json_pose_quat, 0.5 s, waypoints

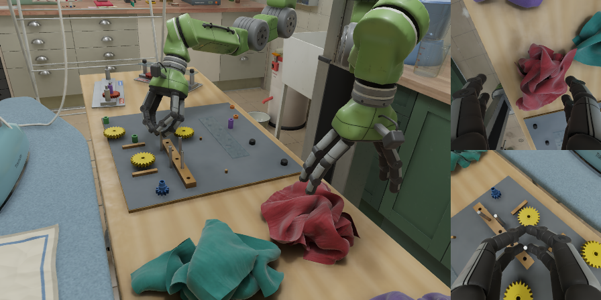R 618 144 76, 40 42 -81, 73 -69 0, 0, tips 18 -6 146, 18 7 146, -18 9 147, -18 -11 147. L 377 536 122, 0 0 -100, 95 -32 0, 126, tips 18 74 147, 18 -74 147, -18 -74 147, -18 74 147. Base. Camera 787 893 454, -37 -79 -49, -91 40 4
{"right": {"position": [0.618, 0.144, 0.076], "rotation": [0.121, -0.874, -0.376, -0.282], "gripper": 0.000, "thumb": [0.018, -0.006, 0.146], "index": [0.018, 0.007, 0.146], "middle": [-0.018, 0.009, 0.147], "ring": [-0.018, -0.011, 0.147]}, "left": {"position": [0.377, 0.536, 0.122], "rotation": [0.000, -0.812, -0.584, 0.000], "gripper": 0.126, "thumb": [0.018, 0.074, 0.147], "index": [0.018, -0.074, 0.147], "middle": [-0.018, -0.074, 0.147], "ring": [-0.018, 0.074, 0.147]}, "base": [0.000, 0.000, 0.000]}

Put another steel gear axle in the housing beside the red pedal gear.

{"right": {"position": [0.625, 0.116, 0.108], "rotation": [0.107, -0.891, -0.337, -0.286], "thumb": [0.018, -0.004, 0.145], "index": [0.018, 0.003, 0.144], "middle": [-0.018, 0.003, 0.144], "ring": [-0.018, -0.004, 0.145]}}
